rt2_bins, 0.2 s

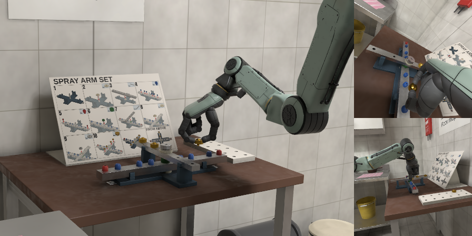R 594 67 88, 1 -1 -100, 40 91 0, 8, tips 22 36 128, 24 74 131, 8 53 76, -14 51 67. Base. Camera -762 998 487, 83 -52 -19, -53 -85 3

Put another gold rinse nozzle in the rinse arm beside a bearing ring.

0 111 156 134 128 127 157 255 128 128 128 128 128 128 128 128 128 128 128 128 128 128 128
